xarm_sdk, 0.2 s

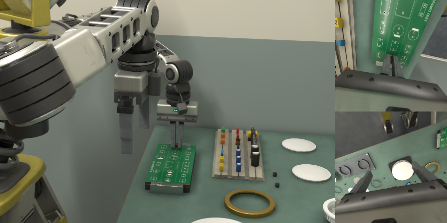R 313 -137 1070, 0 0 -100, 0 100 0, 110. L 297 379 839, 0 0 -100, -100 -8 0, 7. Base. Camera 527 -961 1411, -18 93 -33, 98 20 2
right.set_servo_cartesian([312.6, -137.4, 1069.7, -180.0, 0.0, 180.0])
right.set_gripper_position(850)
left.set_servo_cartesian([296.8, 378.7, 838.8, -180.0, -0.2, -85.6])
left.set_gripper_position(54)
base.move(0.0, 0.0, 0.0)

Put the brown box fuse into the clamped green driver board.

left.set_servo_cartesian([296.8, 378.7, 838.7, -179.9, -0.2, -85.6])
left.set_gripper_position(131)
